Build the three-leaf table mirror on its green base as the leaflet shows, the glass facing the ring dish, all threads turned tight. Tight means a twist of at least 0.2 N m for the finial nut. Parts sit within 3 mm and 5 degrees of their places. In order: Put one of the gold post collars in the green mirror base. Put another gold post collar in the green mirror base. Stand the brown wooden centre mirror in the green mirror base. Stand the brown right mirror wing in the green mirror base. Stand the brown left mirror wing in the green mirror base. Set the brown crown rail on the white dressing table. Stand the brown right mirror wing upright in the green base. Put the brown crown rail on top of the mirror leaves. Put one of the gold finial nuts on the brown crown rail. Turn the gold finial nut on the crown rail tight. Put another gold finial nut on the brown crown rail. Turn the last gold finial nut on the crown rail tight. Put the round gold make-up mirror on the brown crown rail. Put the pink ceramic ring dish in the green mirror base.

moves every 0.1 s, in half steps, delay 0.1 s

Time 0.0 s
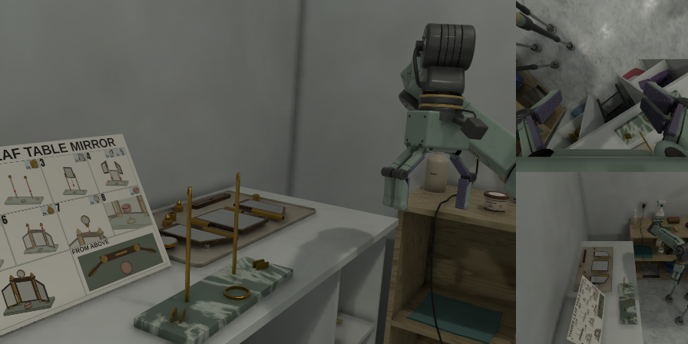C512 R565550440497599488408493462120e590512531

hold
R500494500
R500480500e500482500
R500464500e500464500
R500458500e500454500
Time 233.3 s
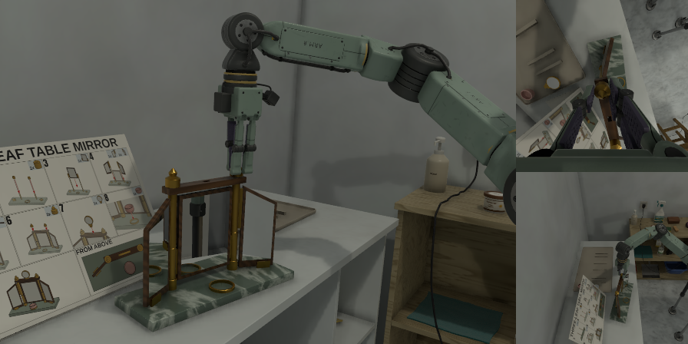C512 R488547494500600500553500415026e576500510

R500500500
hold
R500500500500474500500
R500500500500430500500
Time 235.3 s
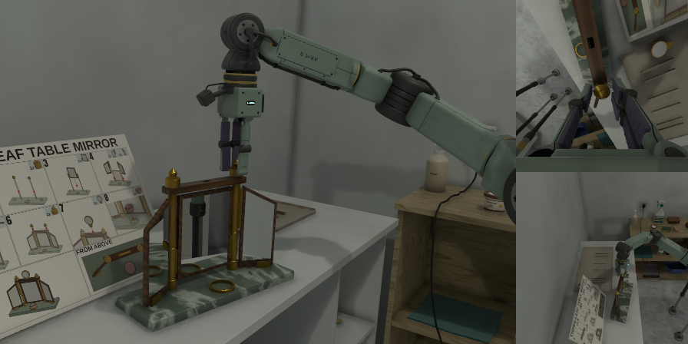C512 R488547494500600500431500573033e572513514

R500500500500382500500e502496500
R500500500500384500500
R502498500500382500500
R500502500500382500500e502498500
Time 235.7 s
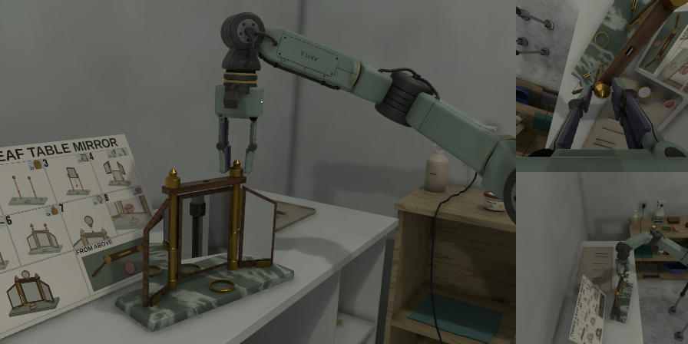C512 R488547494500600500400500496033e571514514

R498500500500384500500e506490499
R500498500500384500500
R500500498500382500500e500506502
R500502500500384500500e504494499
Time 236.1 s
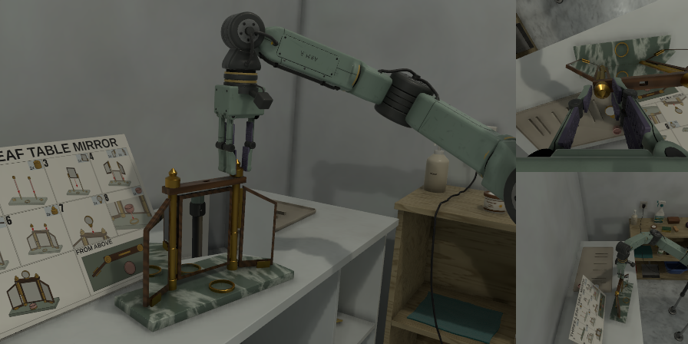C512 R488547494500600500436500423033e572514514

R500498500500410500482
R500498500500454500500
hold
hold
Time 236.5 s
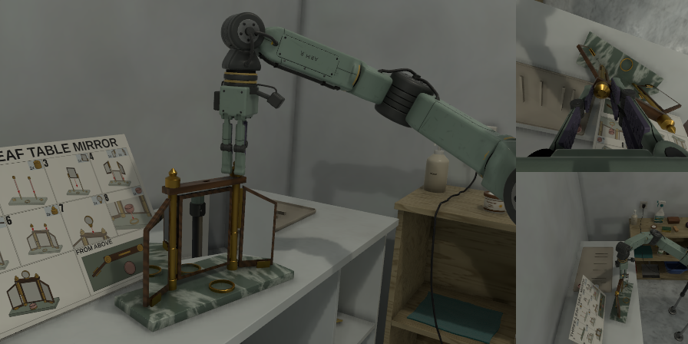C512 R488547494500600500472500404026e572513514

hold
hold
hold
hold
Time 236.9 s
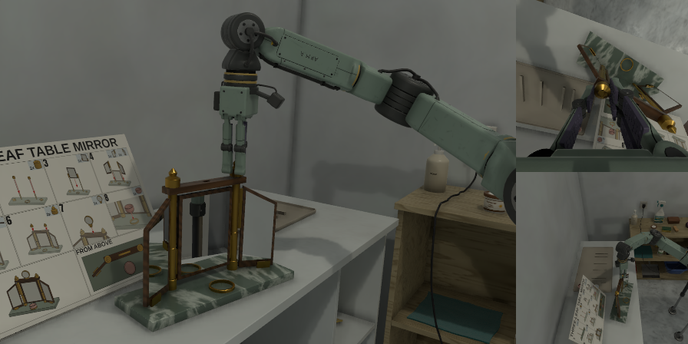C512 R488547494500600500472500404025e572513514

R500502500500524500500
R500502500500568500500
R500504500500602500500
R500504498500616500500
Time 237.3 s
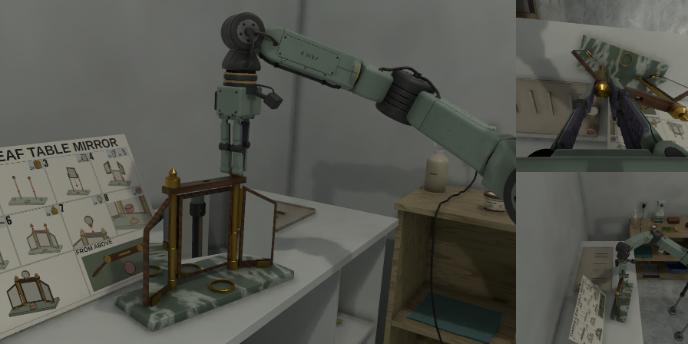C512 R488547494500600500435500424025e573511514

R500506498498616500500
R500508500498616500500e509474494
R500508500500618500500
R500508500500616500500
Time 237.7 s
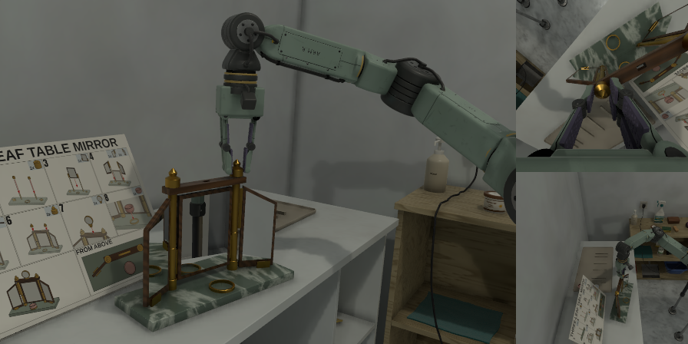C512 R488547494500600500400500497025e574505512

R500508500500616500500e507486496
R500508500500618500500e502500501
R500508500500620500500e502500501
R500508500500618500500e501508504
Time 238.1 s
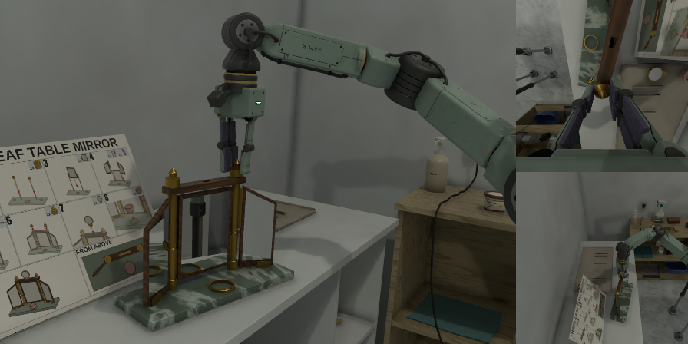C512 R488547494500600500430500572025e575504511

R500508500500618500500e502500501
R500508500500616500500e501506504
R500508500500616500500e500504502
R500508500500618500500e502498500
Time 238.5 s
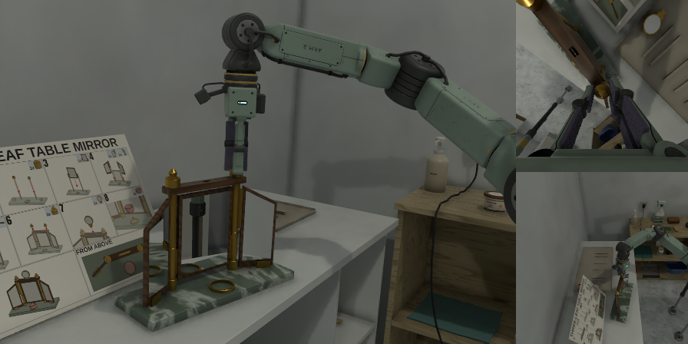C512 R488547494500600500507500600025e575504512

R500508500500616498500e500504502
R500508500500616498500e500500500
R500508500500616498500e501508504
R500508500500620500500e500504502
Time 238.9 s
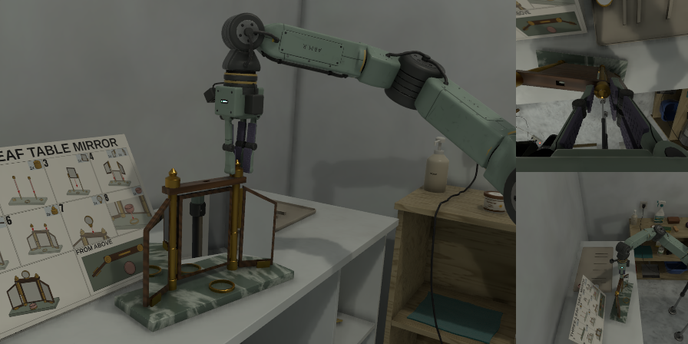C512 R488547494500600500579500561025e575504511

R500508500500616500500e500504502
R502508500500616498500e500506502
R502508500500618498500e502498500
R502508500498618499500e500502502
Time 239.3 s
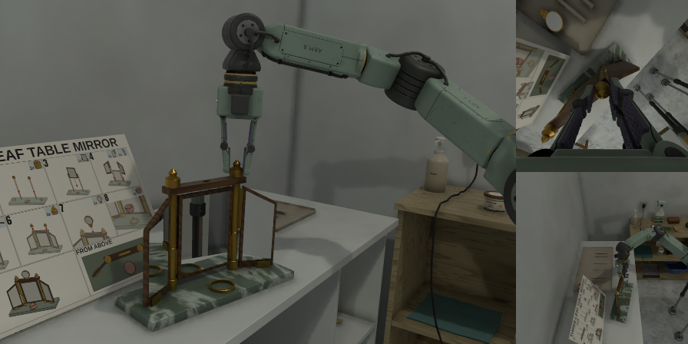C512 R488547494499600500599501484025e575503511

R502508500498618499500e500502502
R502508500500618498500e501494498
R502508500500592498500
R502508500500548498500
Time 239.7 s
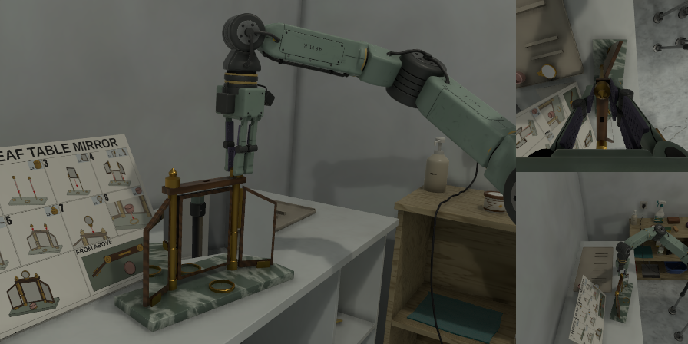C512 R488547494499600500558501419025e576502511

hold
hold
R502508500500500498510
R502508500498500499507
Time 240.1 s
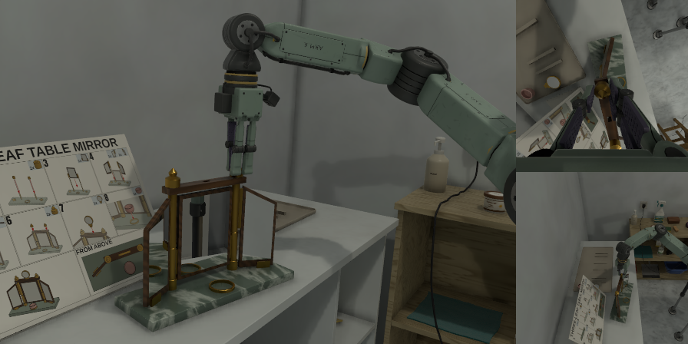C512 R488547494500600500553500415027e576501511

R500504500
hold
R500498498500492500500
R500496500502454500500
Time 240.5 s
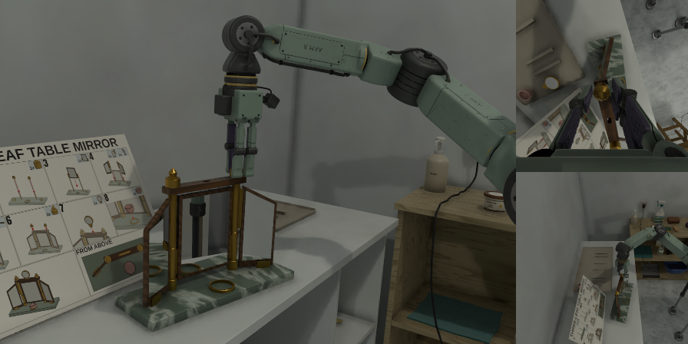C512 R488548494500600499554500416032e576502511

R500494500500410500500
R500496500500388500500
R500498500500386500500
R500500500500382500500
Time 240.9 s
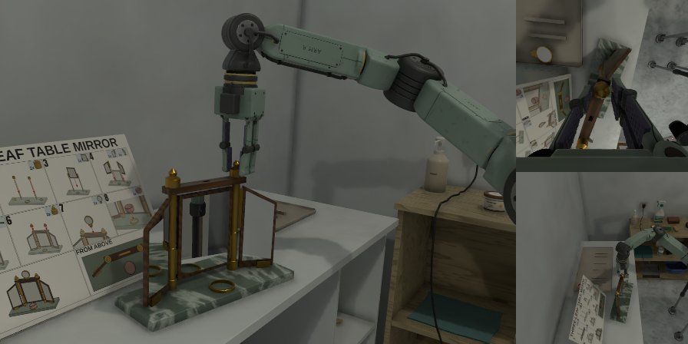C512 R488547494500600500596500473032e574506512

R500500500500384500500
R500500500500382500500
R500502500500382500500
R500500500500382500500
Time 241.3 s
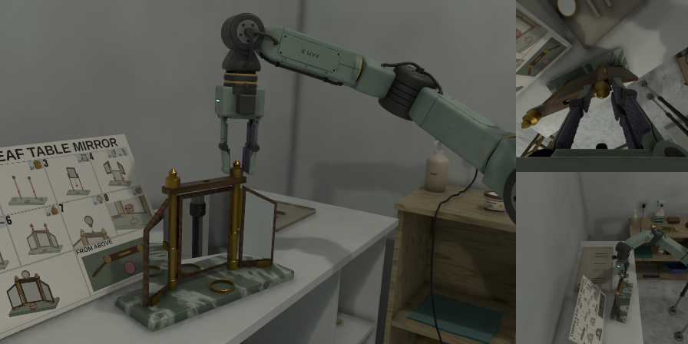C512 R488547494500600500584500554032e573511514

R500500500500384502500
R500500500500382502500e499506502
R500502500500382500500
R500500500500384500500
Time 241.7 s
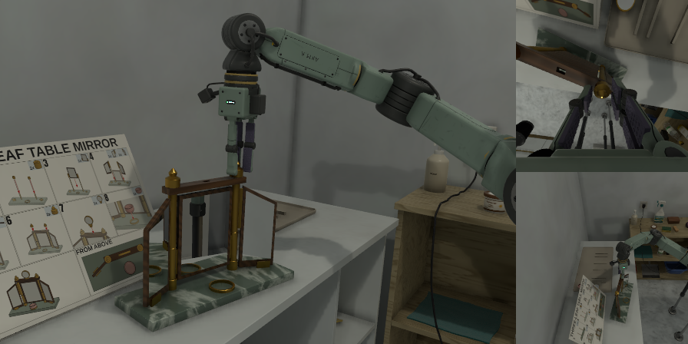C512 R488547494500600500518500598032e572513514

R500500500500382500500e500498500
R500500500500384500500e503488497
R500500500500384500500
R500502500500384500500e496508501
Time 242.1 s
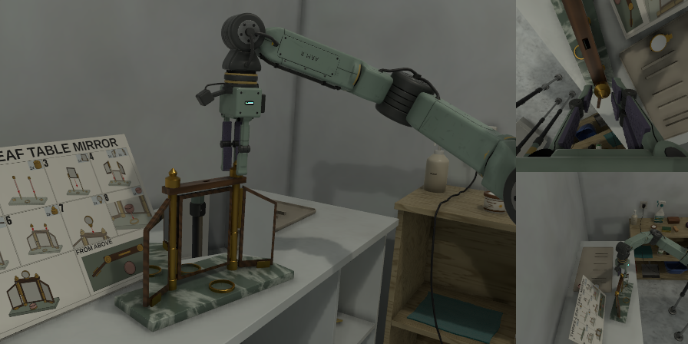C512 R488547494500600500438500579032e572513514

R498500500500384500500e504494499
R500498500500382500500
R500498500500382500500
R500502500500384500500e502498500
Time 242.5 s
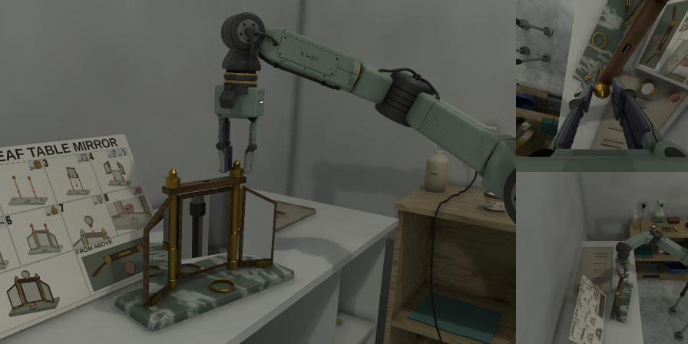C512 R488547494500600500400500506032e572514514

R500502500500384500500
R502498500500384500500
R500500500500384500500e500498500
R498502500500384500500e506488499
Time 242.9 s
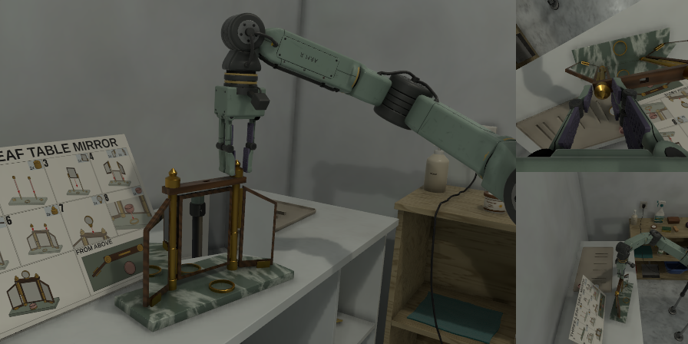C512 R488547494500600500428500430032e572514514

R500500500500392500483
R500500500500428500500
R500500500500472500500
hold
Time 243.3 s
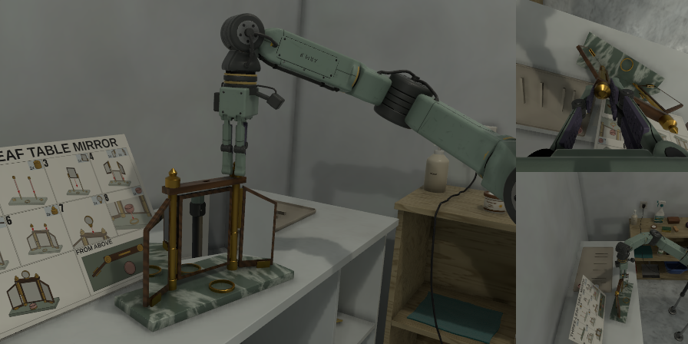C512 R488547494500600500472500404025e572514514

hold
hold
R500500500500508500500
R500500500500546500500
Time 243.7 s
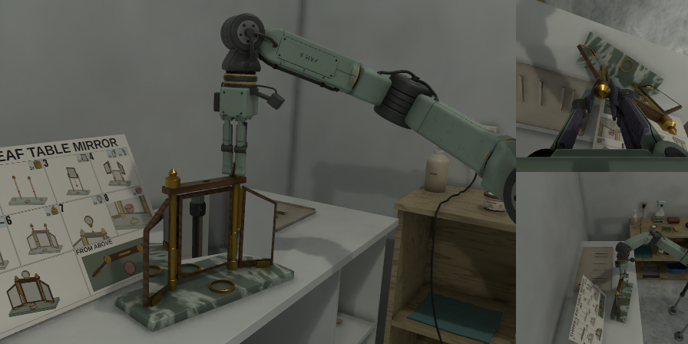C512 R488547494500600500471500404025e572514514

R500502498500590500500
R500504498500612500500
R500504500500616500500
R500506500500618500500
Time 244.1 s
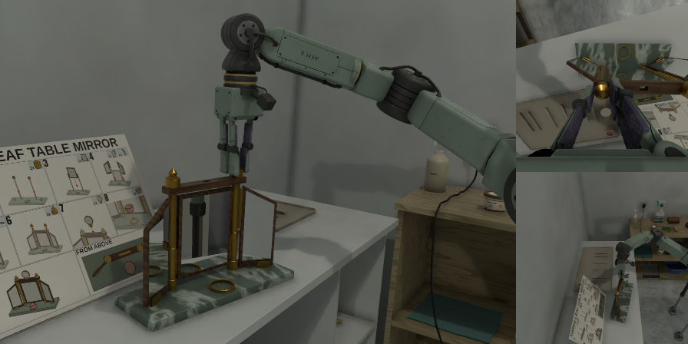C512 R488547494500600500415500447025e573510514

R500506500500616500500
R500508500500618500500e510472491
R500508500500616500500
R500508500500618500500
